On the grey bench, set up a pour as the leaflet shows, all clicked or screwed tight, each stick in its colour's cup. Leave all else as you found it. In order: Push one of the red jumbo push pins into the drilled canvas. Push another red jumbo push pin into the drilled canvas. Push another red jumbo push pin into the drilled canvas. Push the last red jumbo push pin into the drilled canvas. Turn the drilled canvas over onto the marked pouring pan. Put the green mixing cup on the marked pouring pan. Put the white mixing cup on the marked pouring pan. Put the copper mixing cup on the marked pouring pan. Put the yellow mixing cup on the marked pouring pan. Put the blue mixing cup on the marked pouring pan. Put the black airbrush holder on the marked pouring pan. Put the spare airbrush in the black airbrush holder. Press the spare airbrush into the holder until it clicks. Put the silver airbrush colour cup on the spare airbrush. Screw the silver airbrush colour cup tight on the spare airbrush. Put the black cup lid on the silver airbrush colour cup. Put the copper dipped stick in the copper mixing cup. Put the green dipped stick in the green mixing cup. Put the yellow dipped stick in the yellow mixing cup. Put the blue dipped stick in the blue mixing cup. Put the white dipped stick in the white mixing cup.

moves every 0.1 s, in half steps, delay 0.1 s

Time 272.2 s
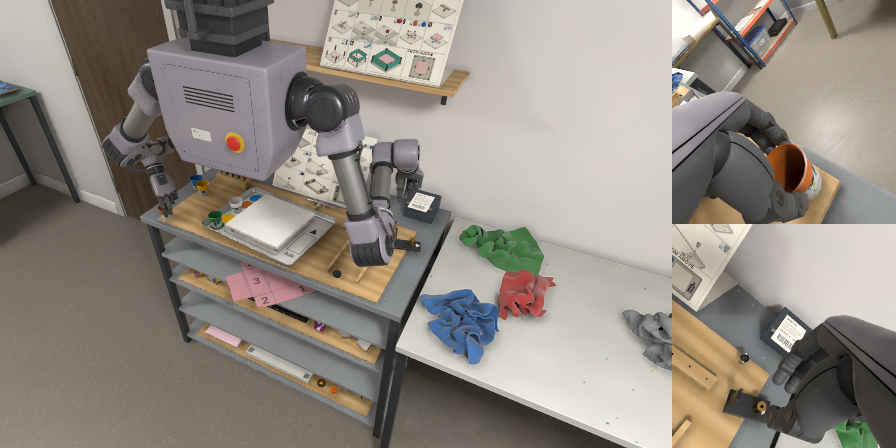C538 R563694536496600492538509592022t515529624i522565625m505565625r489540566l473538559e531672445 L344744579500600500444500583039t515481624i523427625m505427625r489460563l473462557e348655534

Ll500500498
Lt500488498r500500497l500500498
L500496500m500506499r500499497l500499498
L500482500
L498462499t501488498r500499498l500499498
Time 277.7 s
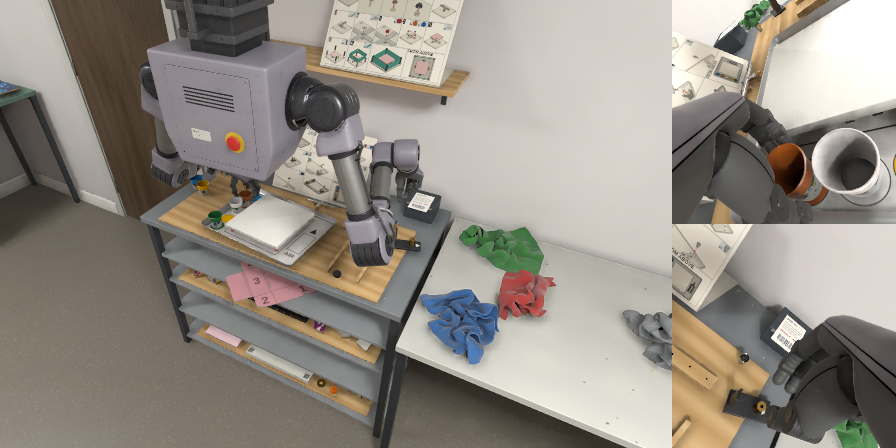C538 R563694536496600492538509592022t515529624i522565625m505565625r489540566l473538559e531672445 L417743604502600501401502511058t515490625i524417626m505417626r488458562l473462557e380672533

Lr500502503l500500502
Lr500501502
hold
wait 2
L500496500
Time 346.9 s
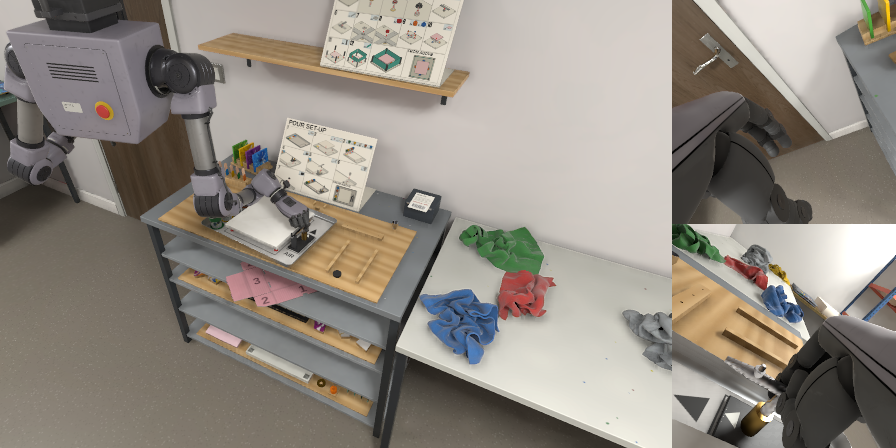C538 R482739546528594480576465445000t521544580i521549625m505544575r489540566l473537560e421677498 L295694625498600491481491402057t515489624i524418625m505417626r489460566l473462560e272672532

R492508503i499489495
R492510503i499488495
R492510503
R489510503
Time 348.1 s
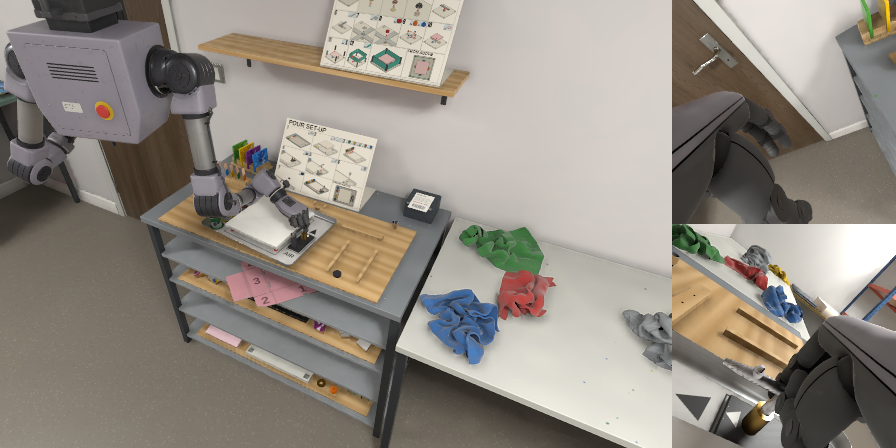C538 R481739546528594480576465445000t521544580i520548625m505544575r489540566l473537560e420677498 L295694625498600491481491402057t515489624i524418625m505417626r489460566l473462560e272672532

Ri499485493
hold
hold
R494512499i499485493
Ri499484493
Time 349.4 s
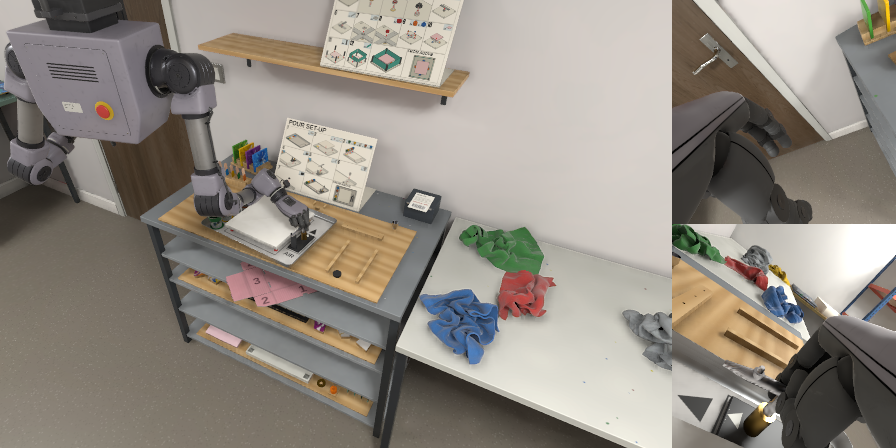C538 R482739547528594480576465445000t521544580i520548625m505544575r489540566l473537560e420677499 L295694625498600491481491402057t515489624i524418625m505417626r489460566l473462560e272672532

R491512495
R491512495t500500502
R490512493
Ri499482492
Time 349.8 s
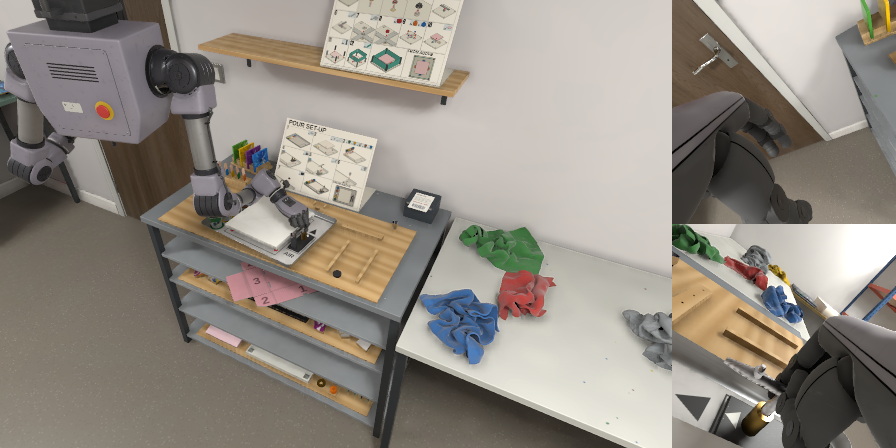C538 R481739546528594480576465445000t521544580i520548625m505544575r489540566l473537560e420677498 L295694625498600491481491402057t515489624i524418625m505417626r489460566l473462560e272672532

R493512496
R496512500
R495514502
R495514502
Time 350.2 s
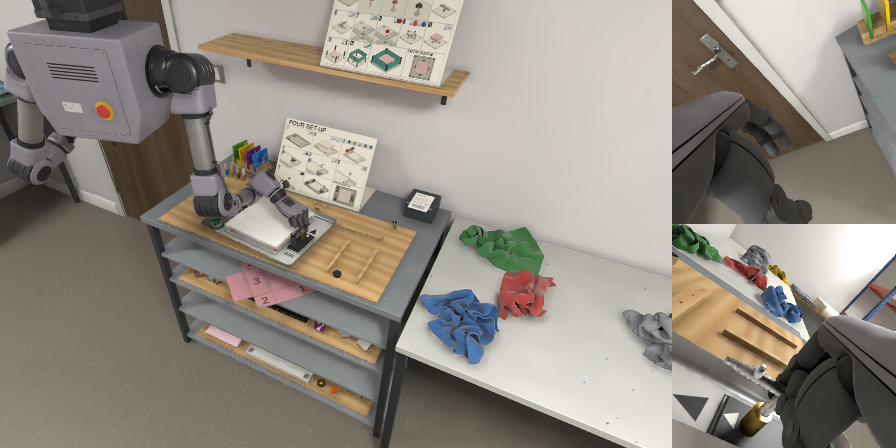C538 R481739546529594480576465445000t521544580i520548625m505544575r489540566l473537560e420677498 L295694625498600491481491402057t515489624i524418625m505417626r489460566l473462560e272672532

hold
hold
R494500499
R496488500t501501502
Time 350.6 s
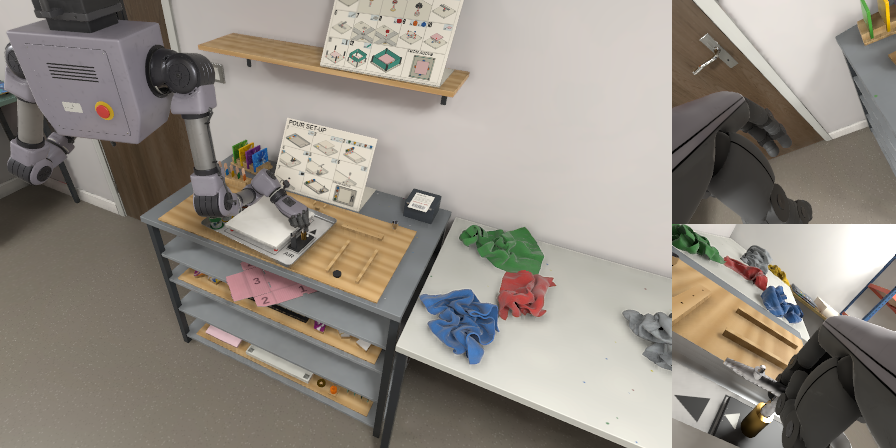C538 R481739546529594480576465445000t521544580i520548625m505544575r489540566l473537560e420677498 L295694625498600491481491402057t515489624i524418625m505417626r489460566l473462560e272672532

R497476501i499482491
R502470501t501503501i499484492
R502472501t501504500
R499478502
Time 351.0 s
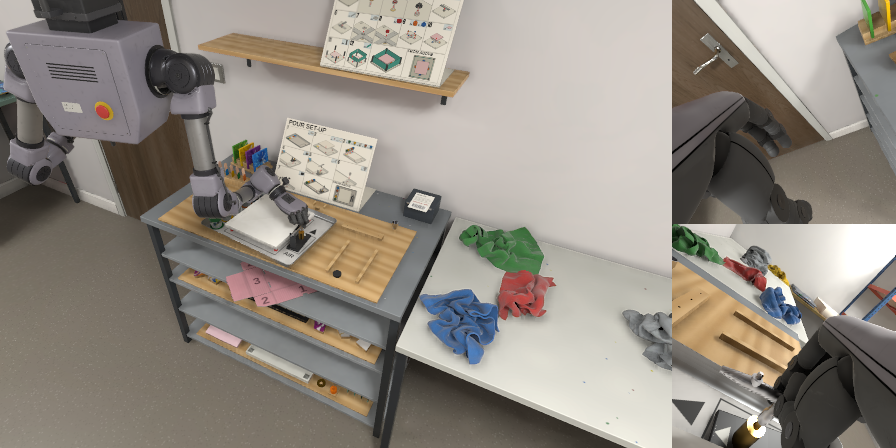C538 R481735546528594480576466445000t521543582i520539621m505544575r489540566l473537560e420676497 L295694625498600491481491402057t515489624i524418625m505417626r489460566l473462560e272672532

R500468500t500502498i500502501
R502456501i500504502
R501466498i500505502
hold
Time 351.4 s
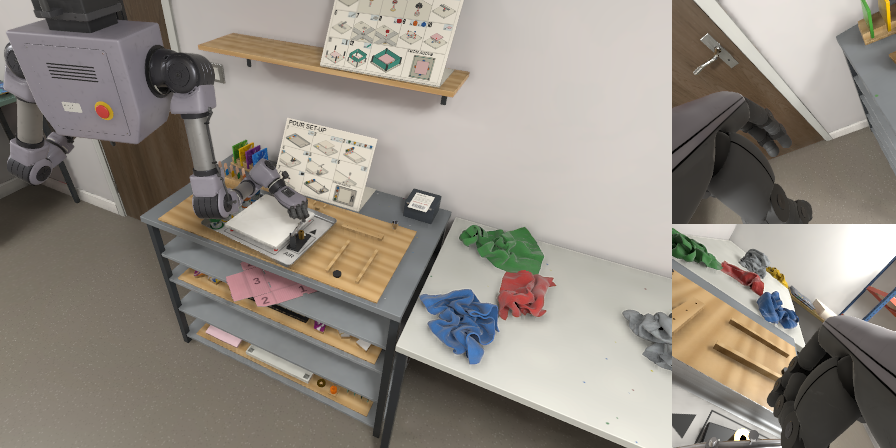C538 R481728546528594480576466445000t521542581i520541622m505544575r489540566l473537560e421676495 L295694625498600491481491402057t515489624i524418625m505417626r489460566l473462560e272672532

Ri500502501
hold
Ri500505502
Rt500501507i501512504m500500504
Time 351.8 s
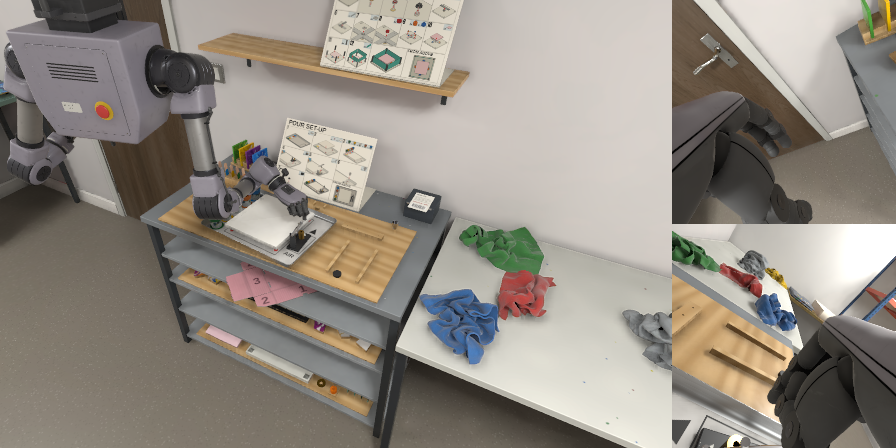C538 R481727546528594480576466445000t521543581i520545624m505544575r489540566l473537560e421676494 L295694625498600491481491402057t515489624i524418625m505417626r489460566l473462560e272672532

Rt498492529i502525506m500504522
Rt496468542i504543503m500528543
Rt495449534i505549497m500552544
Rt496454516m500556528
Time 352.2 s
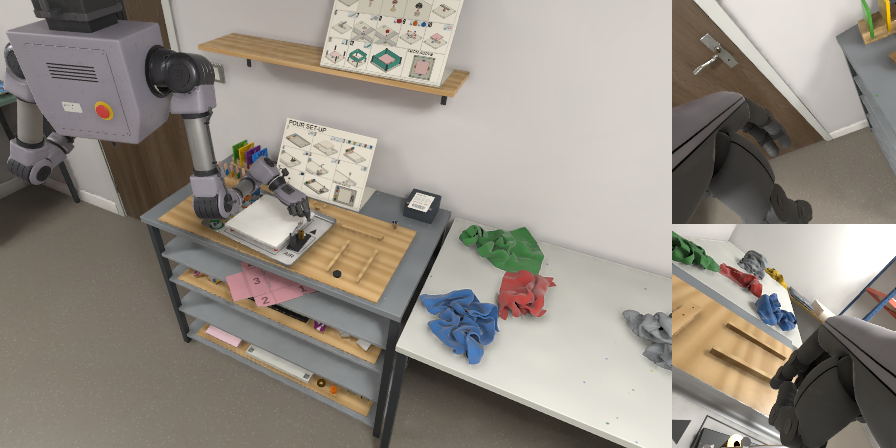C538 R481727546528594480576466445023t518528616i523577630m505556608r489540566l473537560e421676494 L295694625498600491481491402057t515489624i524418625m505417626r489460566l473462560e272672532

Rt498471501i502521495m500536508
Rt499488498m500518500
Rt500495499
hold
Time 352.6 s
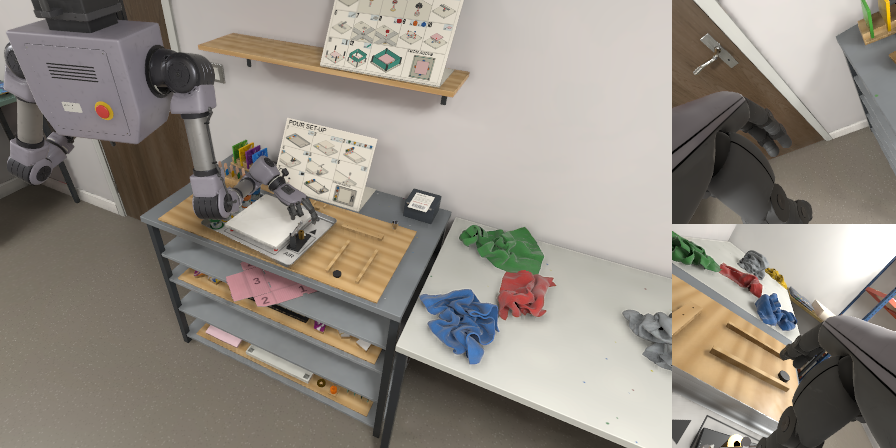C538 R481727546528594480576466445096t515490623i526602626m505603625r489540566l473537560e421676494 L295694625498600491481491402057t515489624i524418625m505417626r489460566l473462560e272672532

Rt500502501i500501500m500499501
R497498501499496506500t500509501i500498500m500495500
R492492498498492512500t500511501i499494500m500491500
R487488495496488521500t500512501i499491500m500490500
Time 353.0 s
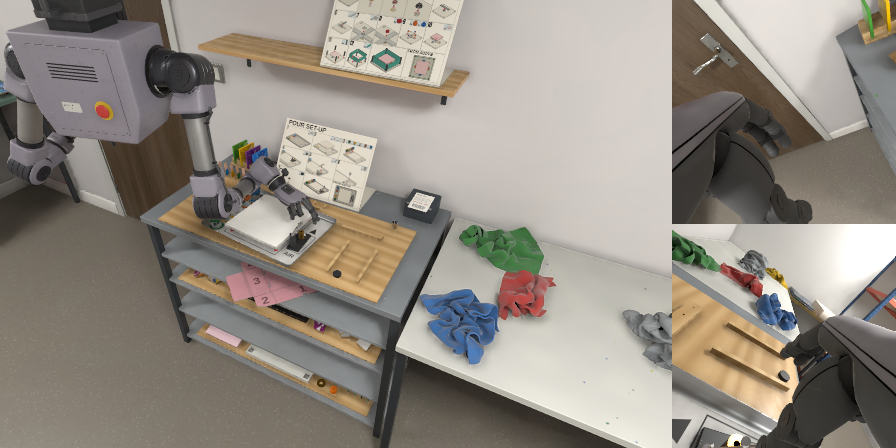C538 R481727546527594480577467446096t515490624i526602625m505604626r489540566l473537560e421676494 L295694625498600491481491402057t515489624i524418625m505417626r489460566l473462560e272672532

R483486494496484525500t500509501i499490500m500489500
R483484494497482528500t500506500i499490500m500489500
R481484493498482530500i499490500m500489500
R481482493498484530500t500501498i499489500m500489500
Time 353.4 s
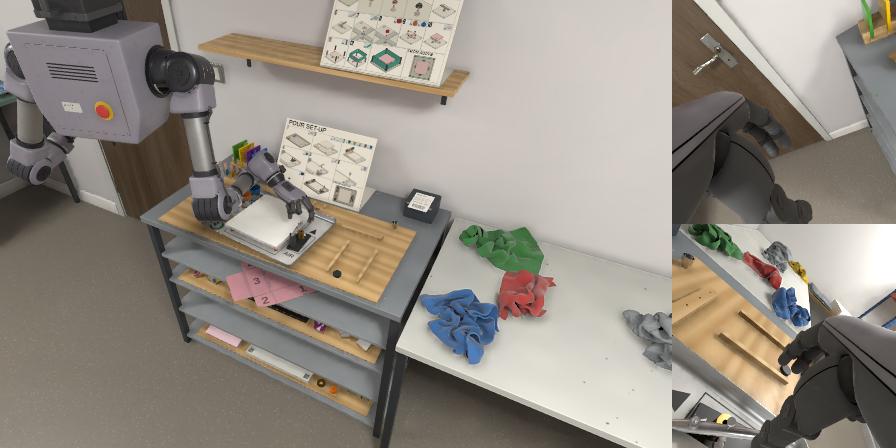C538 R477724545511597480588481456070t515504626i524588626m505589625r489540566l473537560e423674488 L295694625498600491481491402057t515489624i524418625m505417626r489460566l473462560e272672532

R480484494496484529500t500504499i499489500m500489500
R483484494495484527500t500507500i499489500m500489500
R483486494496484525500t500510500i499489500m500489500
R487488495497486523500t500511500i499495500m500495500
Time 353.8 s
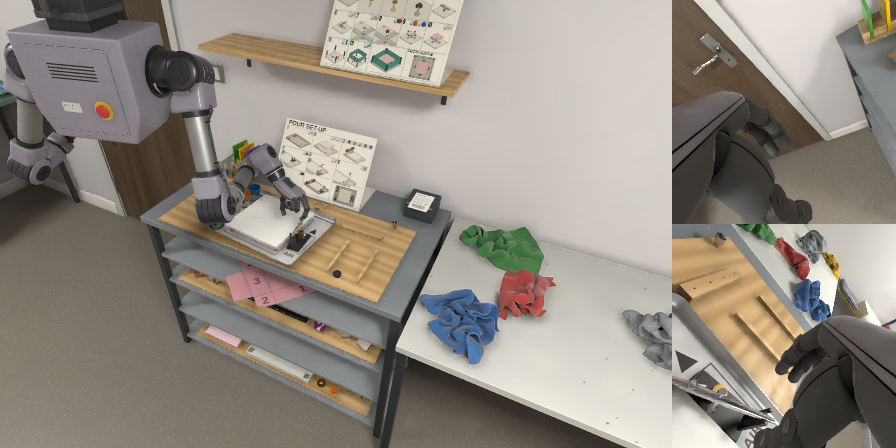C538 R472721544495597478594497466055t515508624i523577626m505577625r489540566l473537560e427672485 L295694625498600491481491402057t515489624i524418625m505417626r489460566l473462560e272672532

R488490496498490521500t500511500i500496500m500495500
R492492498500494513500t500507500m500499500
R496496498499496506500t500503499i500496499m500496499l500500499
Rt499500500i500499500m500499500
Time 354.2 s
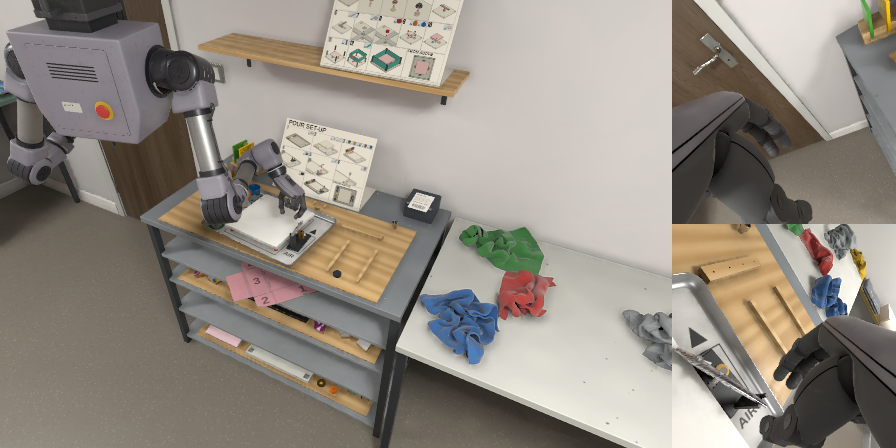C538 R470718543484596476596509473035t515520624i523570626m505570625r489540566l473537560e431670482 L295694625498600491481491402057t515489624i524418625m505417626r489460566l473462560e272672532

Rt500503500
Rt500503500i500499500m500499500
R506516505t500501500i500501500m500501500
R517538515504502500500t500501500m500501500
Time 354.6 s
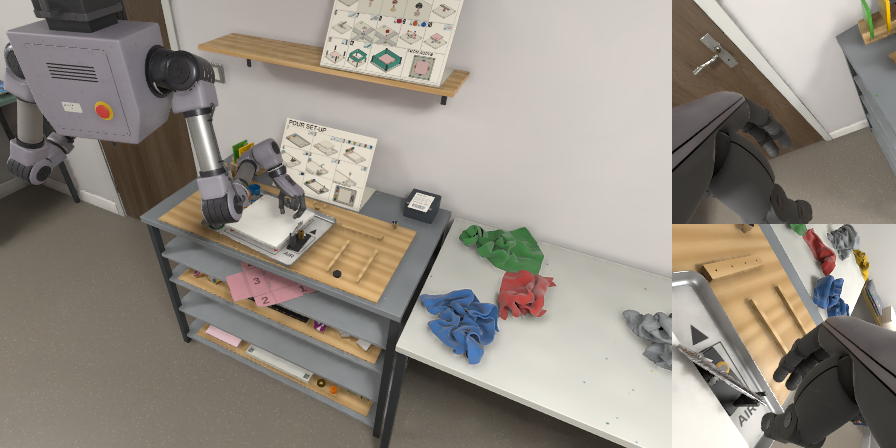C538 R470719543483595475596510474031t515523624i522568625m505569625r489540566l473537559e432670482 L295694625498600491481491402057t515489624i524418625m505417626r489460566l473462560e272672532

R525554522506502501500t500501500m500501500
R527560521506500501500t500502500
R519562515
R510556507
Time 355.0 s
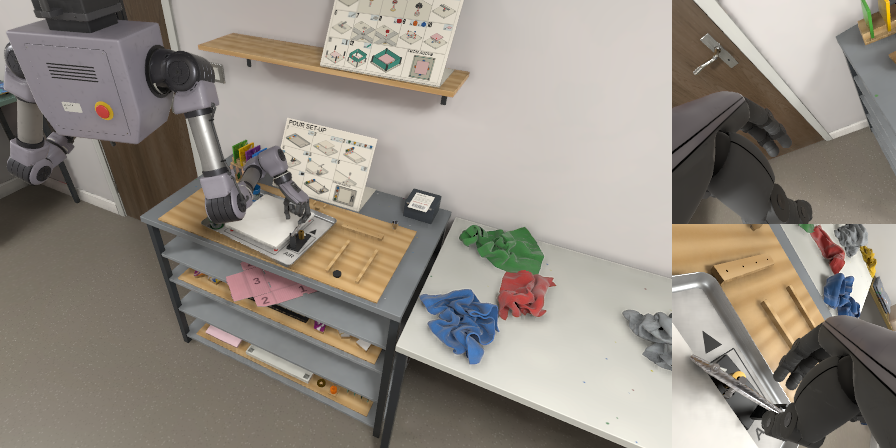C538 R474728546482596478596511474031t515523624i522569625m505570625r489540566l473537559e434671485 L295694625498600491481491402057t515489624i524418625m505417626r489460566l473462560e272672532

R500544500502500501500
R496534495
R496520495
hold
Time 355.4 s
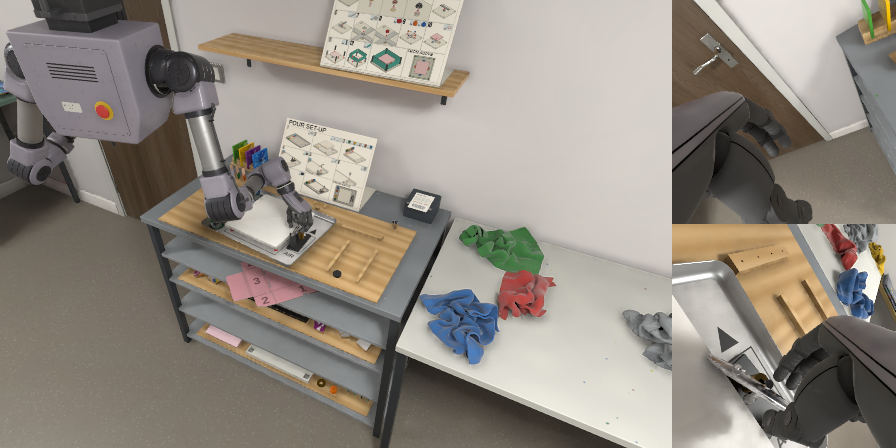C538 R475738547482596479596512474030t515524624i522569626m505570625r489540566l473537559e432672487 L295694625498600491481491402057t515489624i524418625m505417626r489460566l473462560e272672532

R500502500
hold
R500500500t500499500i500499500
Rt500503500i500496500m500496500
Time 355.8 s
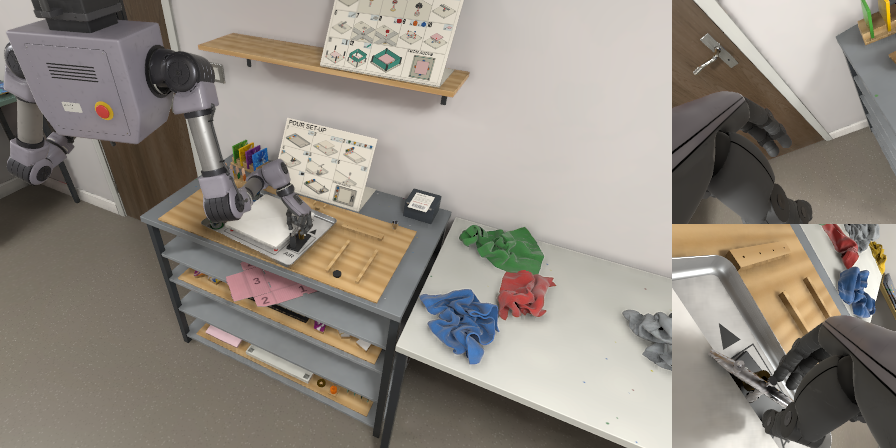C538 R474739546482596479596512474030t515524624i522569625m505570625r489540566l473537559e431672487 L295694625498600491481491402057t515489624i524418625m505417626r489460566l473462560e272672532

Rt500504500i499494500m500495500
hold
Rt500504500i499494500m500495500
Rt500503500i499494500m500495500
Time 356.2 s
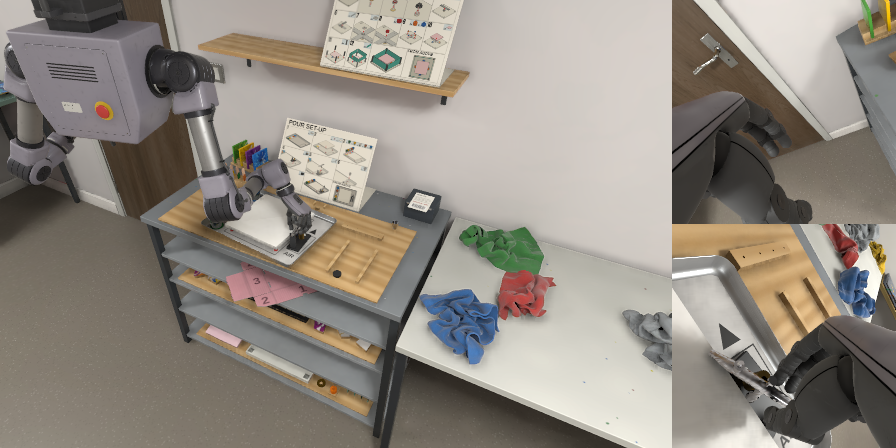C538 R474739547482596479596512474022t515528624i522564626m505565625r489540566l473537559e431672487 L295694625498600491481491402057t515489624i524418625m505417626r489460566l473462560e272672532

Rt500503500i499494500m500495500
Rt500503500i499494499m500495500
Rt500504500i499494499m500495500
Rt500504500i499494500m500495500
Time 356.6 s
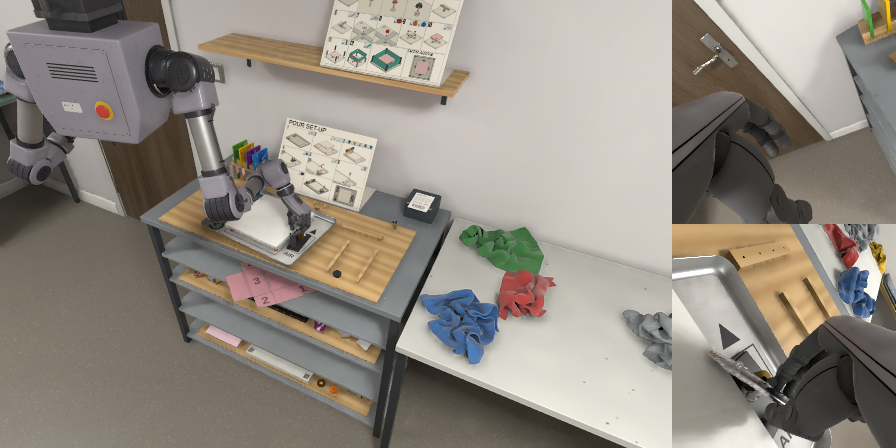C538 R474739547482596479596512474012t515531624i521557625m505559625r489540566l473537559e431672487 L295694625498600491481491402057t515489624i524418625m505417626r489460566l473462560e272672532

Rt500499500i500501500m500495500
Rt500499500i500501500m500495500
Rt500506498i500495498m500498498
Rt501515496i499491498m500495497r500500497l500501498
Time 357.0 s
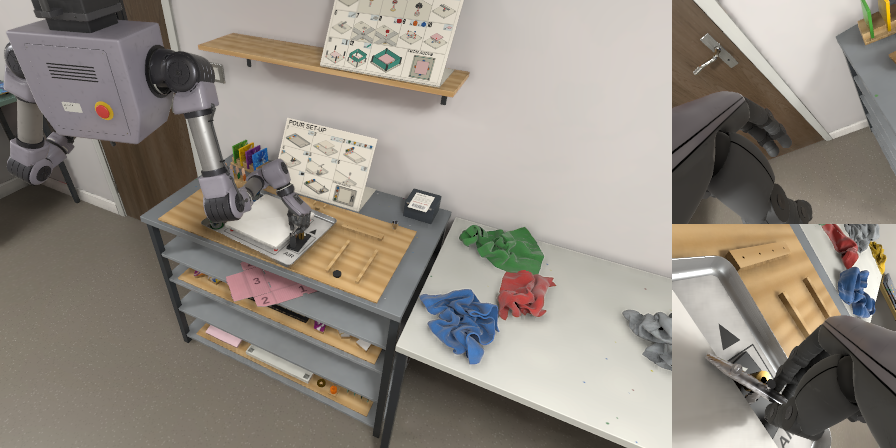C538 R474739547482596479596512474010t515531625i521556626m505555626r489540566l473537559e431672487 L295694625498600491481491402057t515489624i524418625m505417626r489460566l473462560e272672532

Rt502522493i499488496m500492495l500500497
Rr500500497
Rt503520493i499488495m500491495r500500497l500500498
Rr500500497l500500498
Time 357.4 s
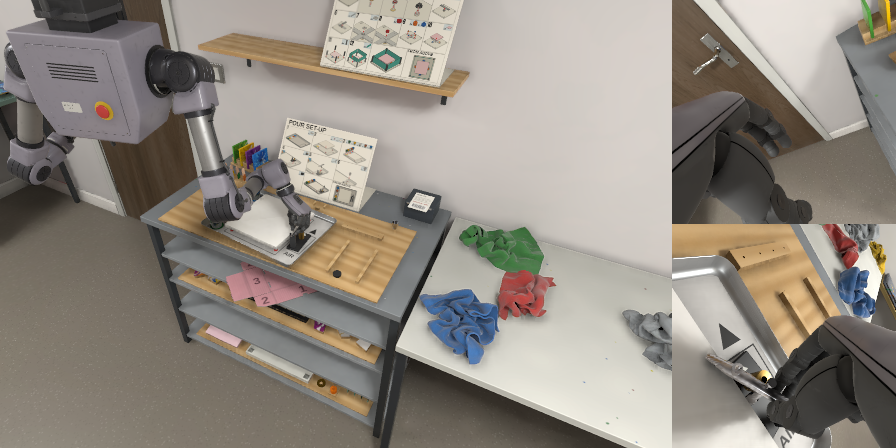C538 R474739547482596479596512474006t515534624i521554626m505555625r489540563l473537556e431672487 L295694625498600491481491402057t515489624i524418625m505417626r489460566l473462560e272672532

Rr500500497l500500498
Rr500501497l500500498
R500494500
R500486500r500501497l500501498
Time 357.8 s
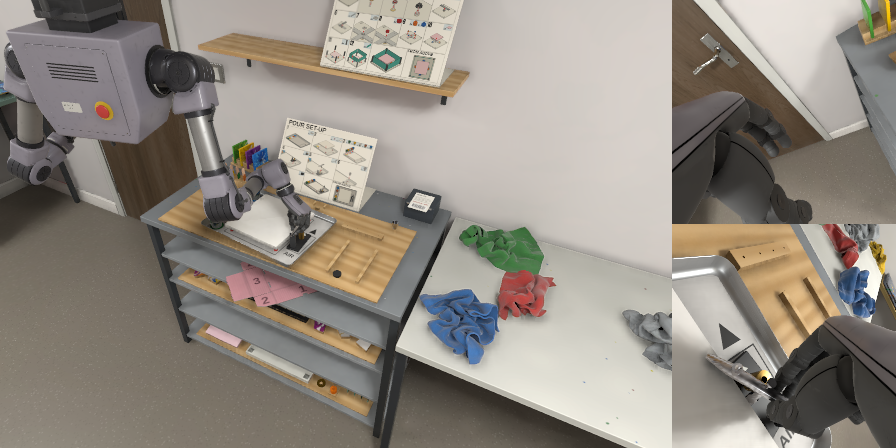C538 R474739547482596479596512474006t515534624i521554626m505555625r488541559l473538554e431672487 L295694625498600491481491402057t515489624i524418625m505417626r489460566l473462560e272672532

R500476500
R500470500
R503470499505504496500m500492496r500501499l500501499
R505476494511512488500
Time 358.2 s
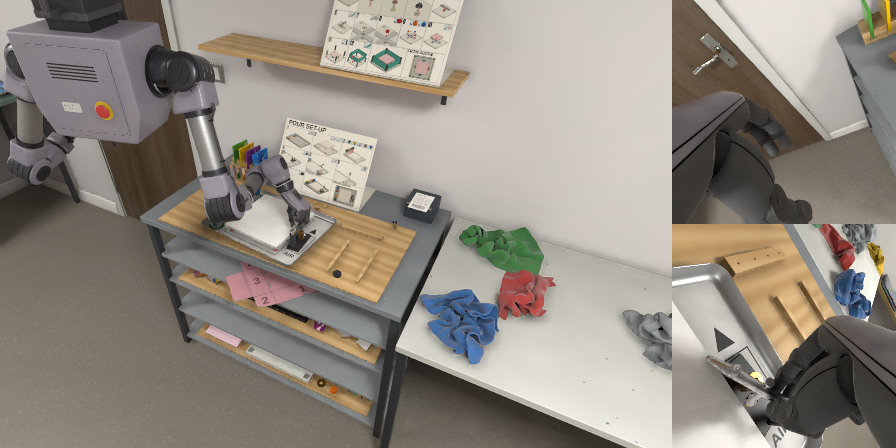C538 R474733547483597481596512473006t515534624i521554626m505555625r488541556l473539552e433671485 L295694625498600491481491402057t515489624i524418625m505417626r489460566l473462560e272672532

R506486489515516483500
R503496490518518482500
R505500491518518482500r500501500l500501499
R505500494515516483500
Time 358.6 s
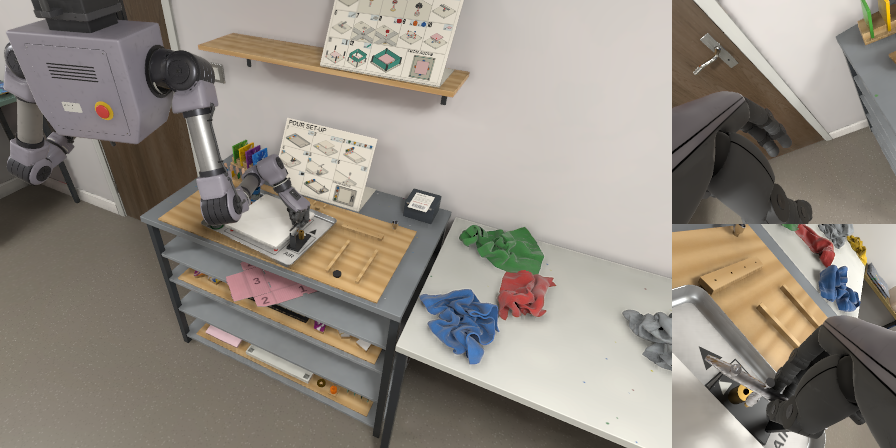C538 R476732545493600494593504463006t515534624i521554626m505555625r488542556l472539551e431670480 L295694625498600491481491402057t515489624i524418625m505417626r489460566l473462560e272672532

R504498493514514487500
R503500495513512489500
hold
R501500498502502496500
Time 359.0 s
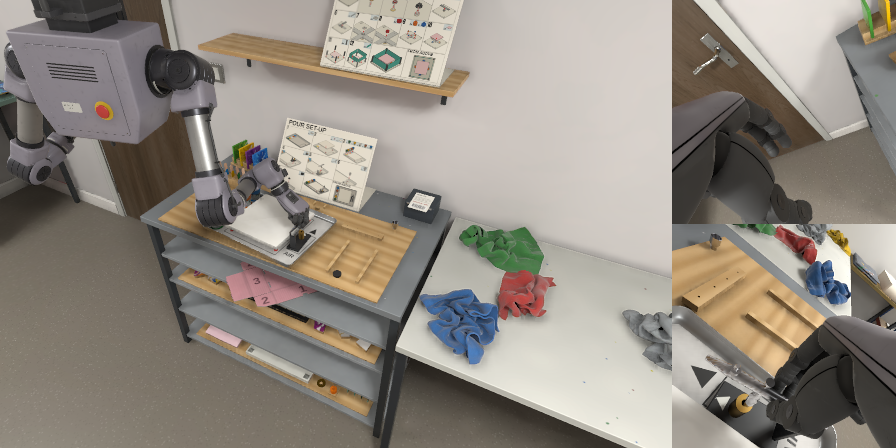C538 R477732544501600502590500456006t515534624i521554626m505555625r488543556l472540551e429669478 L295694625498600491481491402057t515489624i524418625m505417626r489460566l473462560e272672532

hold
hold
hold
R500502500504500497500
R498506499505500496500
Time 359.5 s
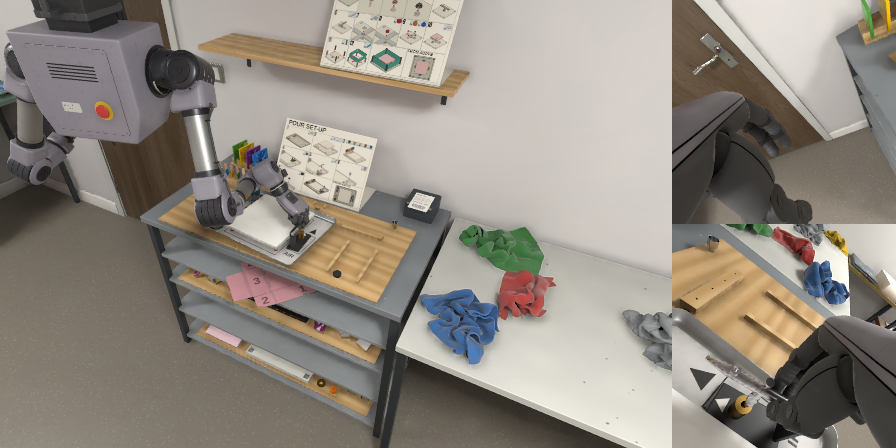C538 R477732544502600502590499455006t515534624i521554626m505555625r488543556l472540551e428669478 L295694625498600491481491402057t515489624i524418625m505417626r489460566l473462560e272672532

R498508499505500496500
R500506500505498496500
hold
hold
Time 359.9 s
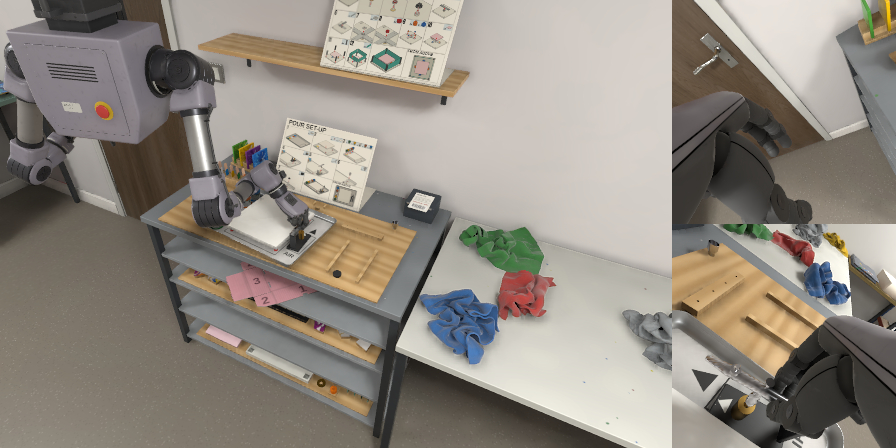C538 R477733544505600505590498456006t515534624i521554626m505555625r488543556l472540551e426669477 L295694625498600491481491402057t515489624i524418625m505417626r489460566l473462560e272672532

hold
R500500500
R499504497
R499506497
R500508500
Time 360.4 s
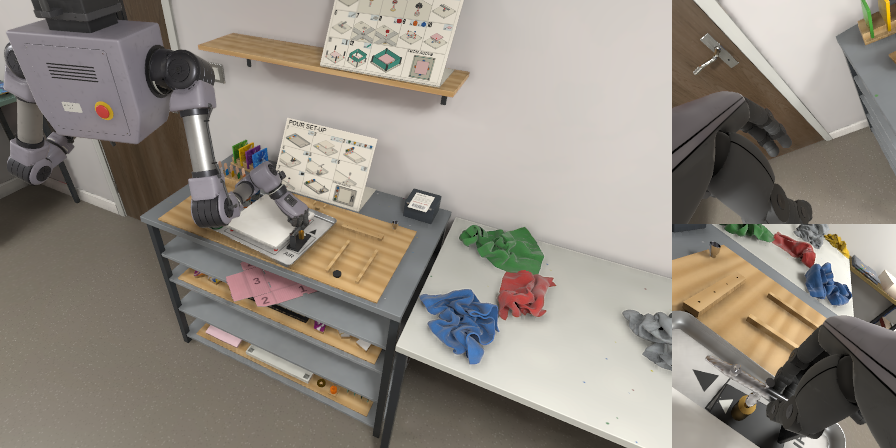C538 R477733544505600506590498456006t515534624i521554626m505555625r488543556l472540551e426669477 L295694625498600491481491402057t515489624i524418625m505417626r489460566l473462560e272672532

R502508501
R500510500
R500508500
R500504500t503520493i499487495m500493497
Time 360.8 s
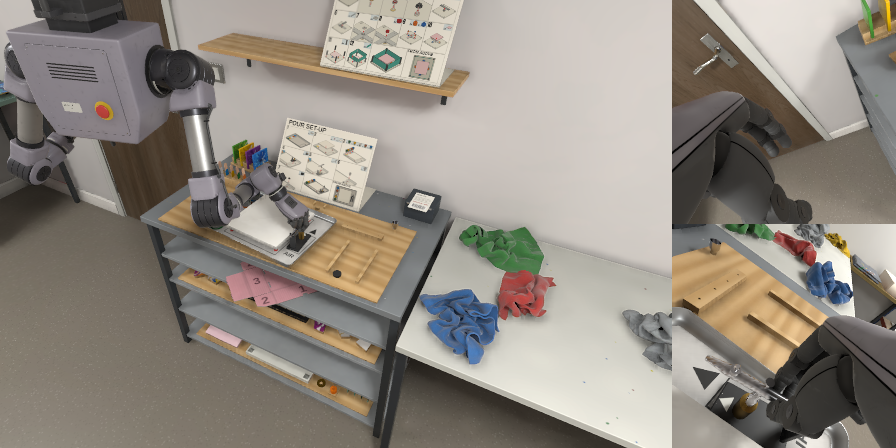C538 R477735544505600506590498456006t515534624i521554626m505555625r488543556l472540551e426669477 L295694625498600491481491402057t515489624i524418625m505417626r489460566l473462560e272672532

hold
R500502500
hold
R500502500498502499500t502515495i499490496m500494497
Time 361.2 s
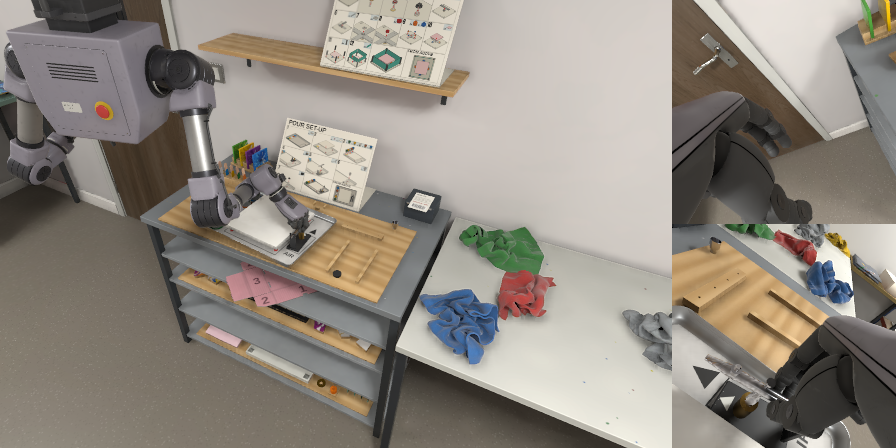C538 R477736544505600506590498456006t515534624i521554626m505555625r488543556l472540551e426669477 L295694625498600491481491402057t515489624i524418625m505417626r489460566l473462560e272672532

Rt501505499i500497499m500498499
R500502500500500500500t500499500i500501500m500501500
R500502500
Ri500501500m500501500
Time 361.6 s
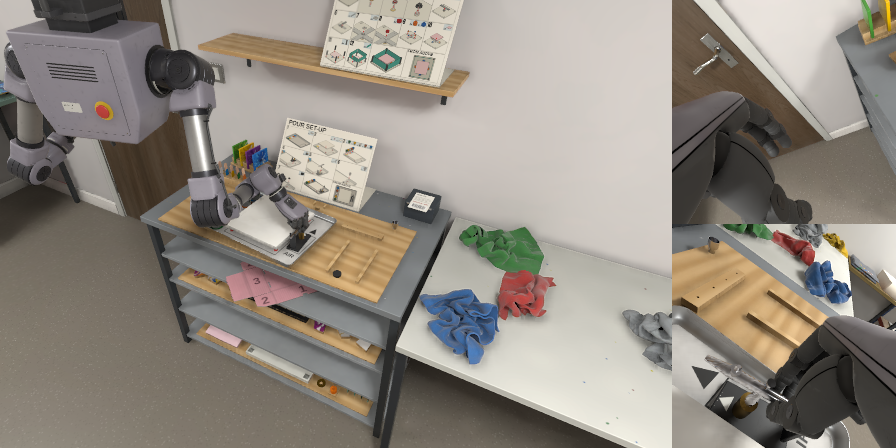C538 R477736544505600505590498456009t515532624i521555626m505556625r488543556l472540551e426669477 L295694625498600491481491402057t515489624i524418625m505417626r489460566l473462560e272672532

Rt500499500i500501500m500501500
Rt500497500i500503500m500503500
Rt501493500i501508500m500508500r500499503l500499502
Ri501511500m500509500r500499505l500499504
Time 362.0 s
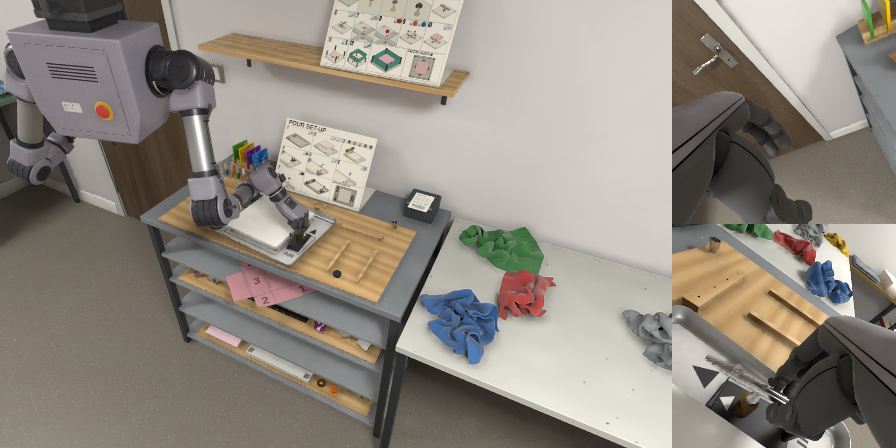C538 R477736544505600505590498456011t514531624i521556626m505557625r488543556l472540551e426669478 L295694625498600491481491402057t515489624i524418625m505417626r489460566l473462560e272672532

Rt500497500i501508499r500499505l500499505
Rr500499505l500499505
Rt500502500r500499505l500499504
Rr500498504l500499503
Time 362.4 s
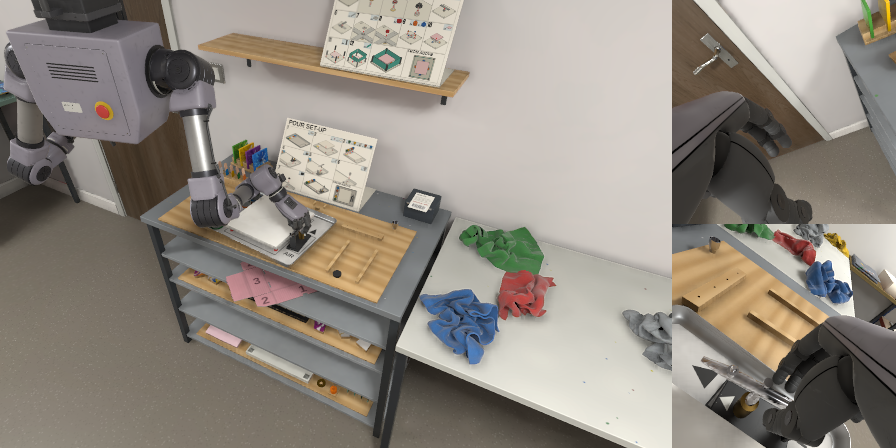C538 R477736544505600505590498456026t515526624i522566625m505566625r489541562l473539557e426669478 L295694625498600491481491402057t515489624i524418625m505417626r489460566l473462560e272672532

Rl500499502
hold
hold
hold
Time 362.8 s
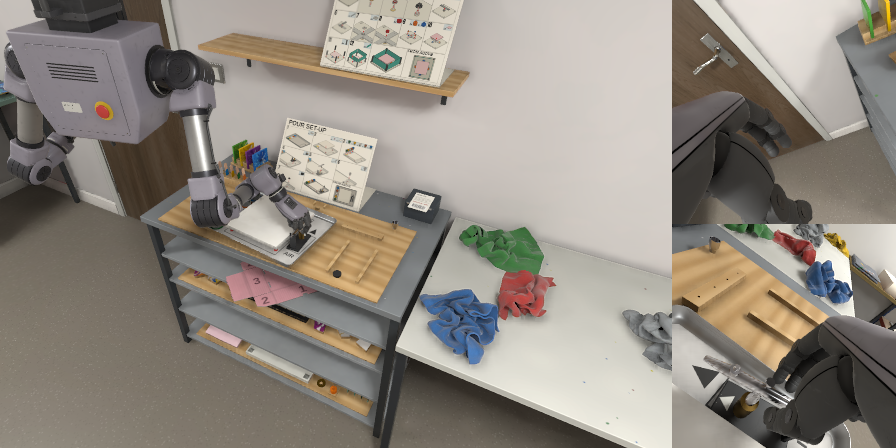C538 R477736544505600505590498456024t515527624i522566625m505566625r489540566l473537559e426669478 L295694625498600491481491402057t515489624i524418625m505417626r489460566l473462560e272672532

hold
R500498500
R500484500
R500470500
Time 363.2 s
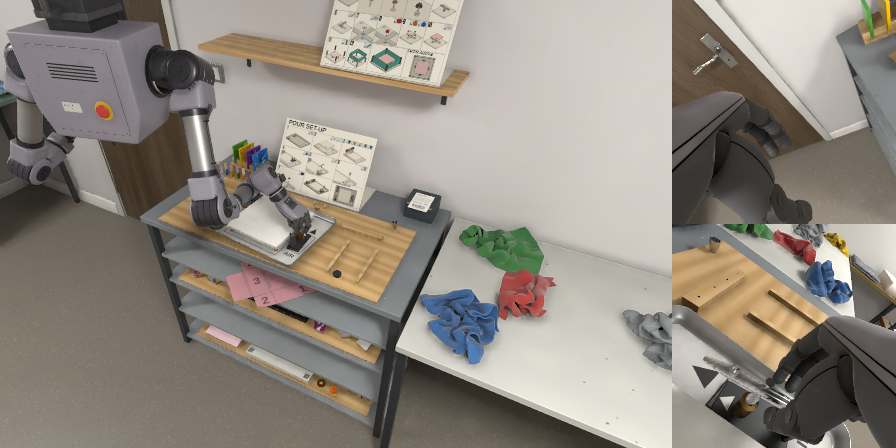C538 R477736544505600505590498456024t515527624i522566625m505566625r489540566l473537559e426669478 L295694625498600491481491402057t515489624i524418625m505417626r489460566l473462560e272672532

R500454500
R500450500
R500466500
hold
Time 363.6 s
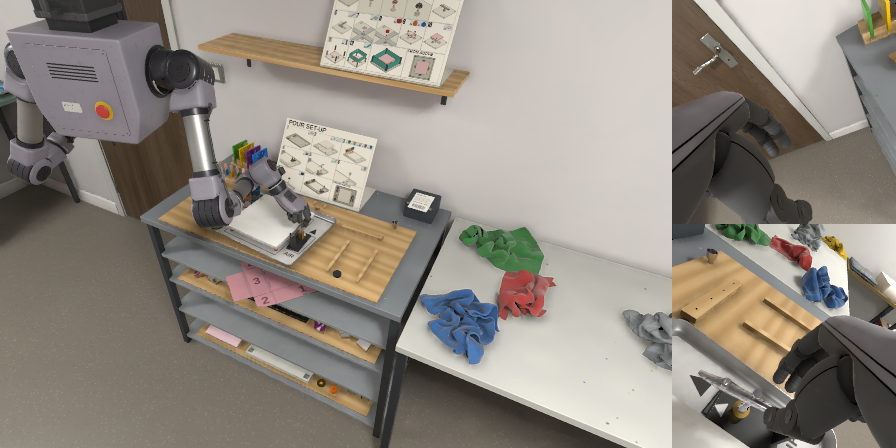C538 R477727544505600505590498456024t515527624i522566625m505566625r489540566l473537559e428668475 L295694625498600491481491402057t515489624i524418625m505417626r489460566l473462560e272672532

hold
R499500502
hold
Rt503501500i500503501
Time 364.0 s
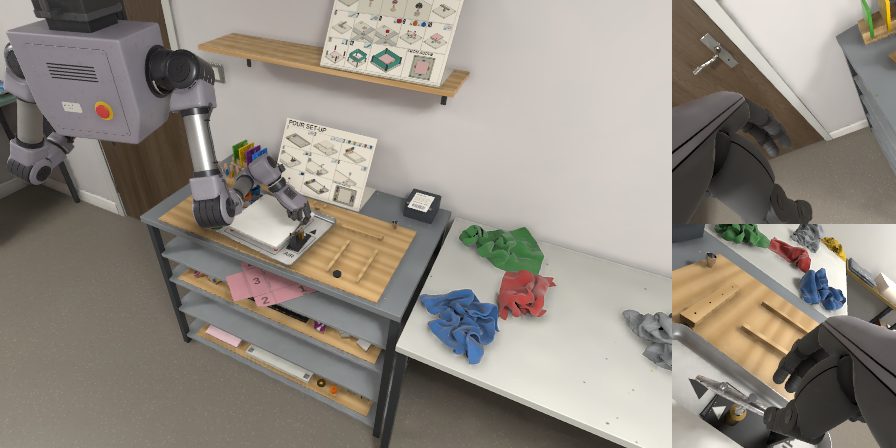C538 R477726544505600505590498456024t515527624i522566625m505566625r489540566l473537559e428667475 L295694625498600491481491402057t515489624i524418625m505417626r489460566l473462560e272672532

Rt524511498i502520501m500512503r500500505l500500501
Rt545531487i505546494m500540504r500506529l500499512
Rt548549471i507566477m500570490r497544553l496521539
Rt525558458i506552476m500567479r492596533l487564539
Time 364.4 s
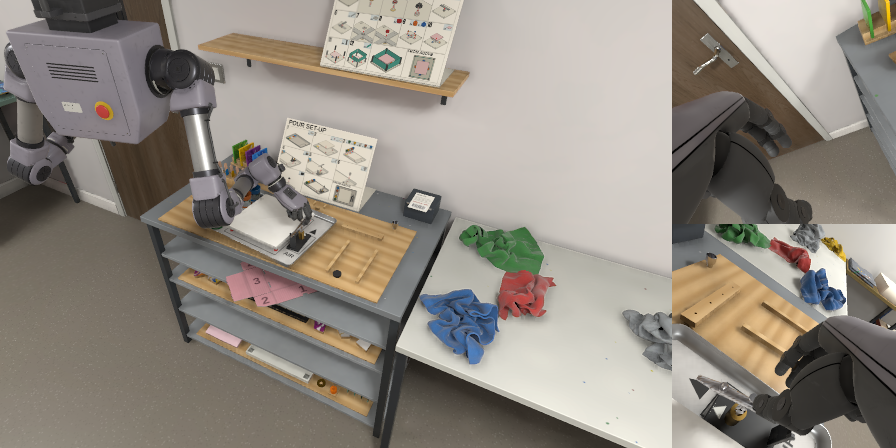C538 R477726544505600505590498456036t550544619i525598624m505591630r489540583l473536566e428668475 L295694625498600491481491402057t515489624i524418625m505417626r489460566l473462560e272672532

Rt497551461i504531479r491599501l483581514
Rt485531476i501511489m500517487l487562491
Rt493509493i500499501m500508493r499512492
Rt497495505i497478518m500486509r501494505l498507494
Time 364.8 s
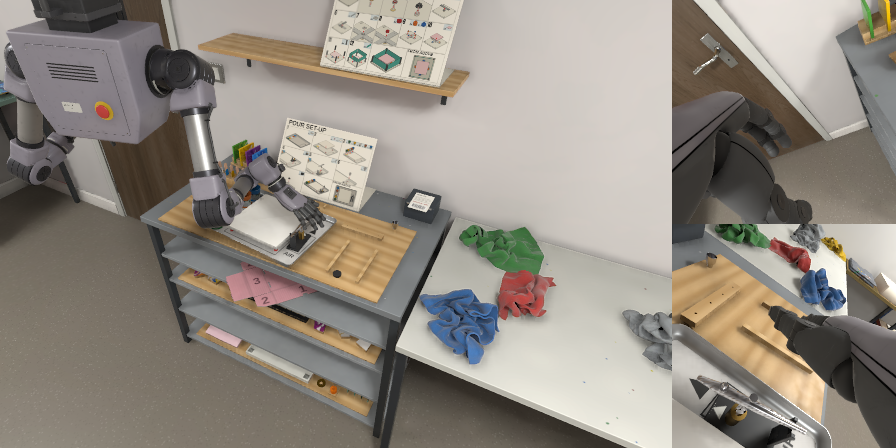C538 R477726544505600505590498456029t562600577i530641600m505647609r480640602l458612594e428668475 L295694625498600491481491402057t515489624i524418625m505417626r489460566l473462560e272672532

Rt495480512i494446529m500435517r504456520l503488508
Rt484467512i492425522m500401489r508416500l512445511
Rt471457504i493429507m500416460r507412465l516422484
Rt470461496i496457497m500458455r504444448l512437462
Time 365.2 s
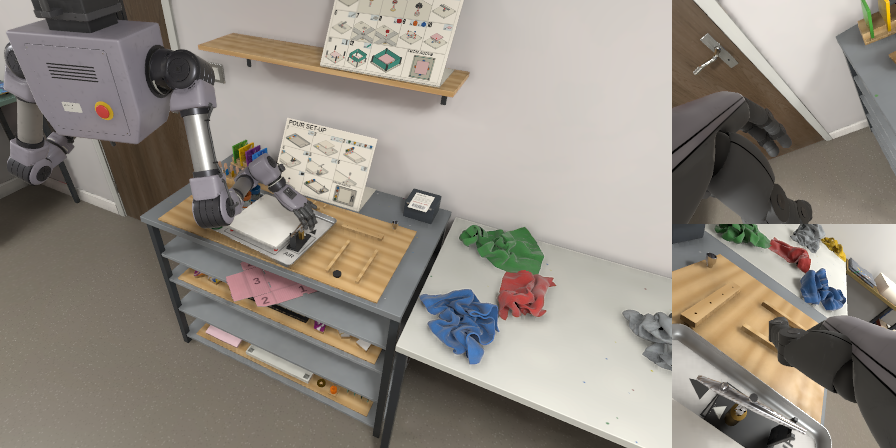C538 R477726544505600505590498456000t550579588i523577630m505566615r487575616l464583604e428668475 L295694625498600491481491402057t515489624i524418625m505417626r489460566l473462560e272672532

Rm500490476r501482461l505473460
Rt490488495i500498499m500498493
Ri500503501m500499494r500500495l500500494
R499494502497500496500t493495495m500500495
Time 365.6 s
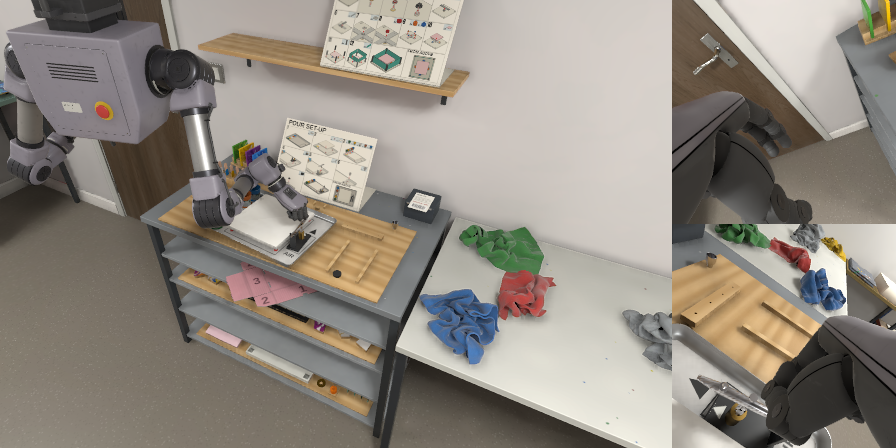C538 R477726544505600505590498456000t531549586i520538621m505543579r489540568l473538561e428668475 L295694625498600491481491402057t515489624i524418625m505417626r489460566l473462560e272672532

R494484508493500492500t494495496i501509504
R487474516488498485500t494496495l500500499
R484468519483498480500t495495496i501512505
R483466520482500477500t495495495
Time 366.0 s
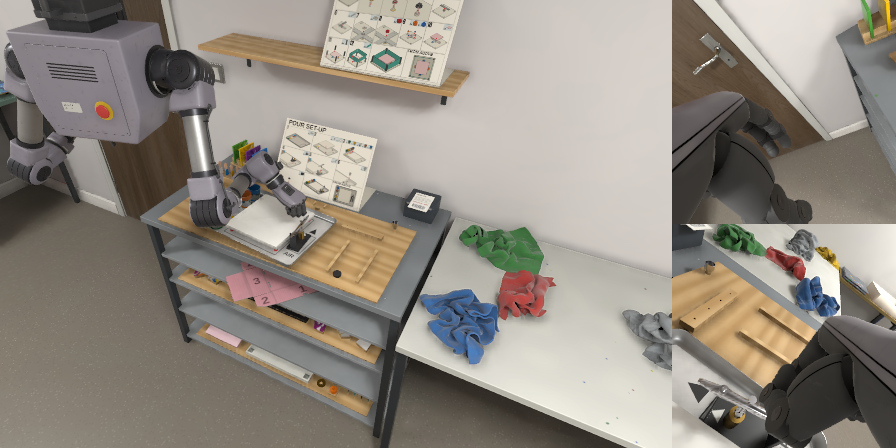C538 R476723546511599501590491457000t531547586i519534619m505544574r489540566l473538560e424670478 L295694625498600491481491402057t515489624i524418625m505417626r489460566l473462560e272672532

R484466519484500478500t495495496
R485470517485498481500t495494496i501514506
R488472514487498482500
R490480511491500486500t496494496
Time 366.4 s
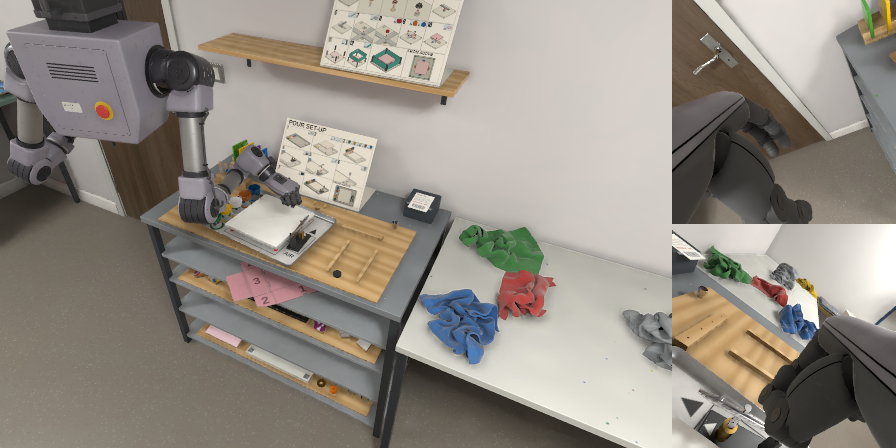C538 R473716549525596490587473460000t531546585i519534619m505544574r489540566l473538559e413674487 L295694625498600491481491402057t515489624i524418625m505417626r489460566l473462560e272672532

R495490506i501515506
R499498502498500499500t497494496
hold
hold
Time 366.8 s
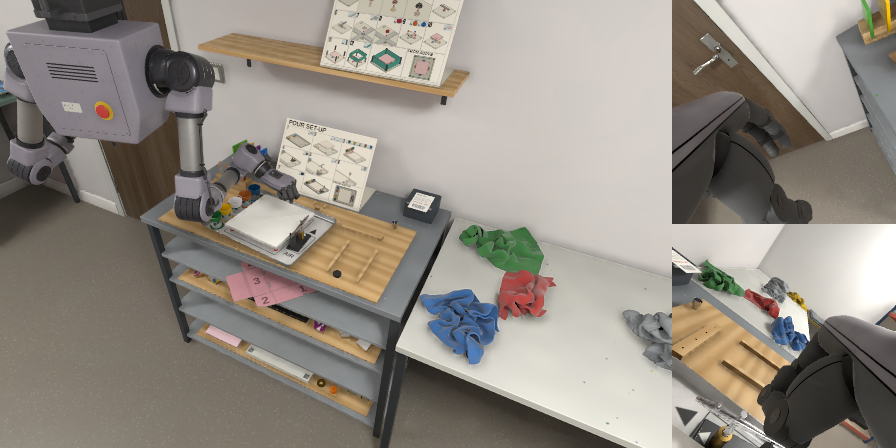C538 R472713550531594486585466461000t531544584i519534619m505544574r489540566l473538559e410675490 L295694625498600491481491402057t515489624i524418625m505417626r489460566l473462560e272672532

R513524493500498500500
R525546486500494500500t499497498
R532558483t498498499i501507502
R523552485502496501500t498499499i500506502
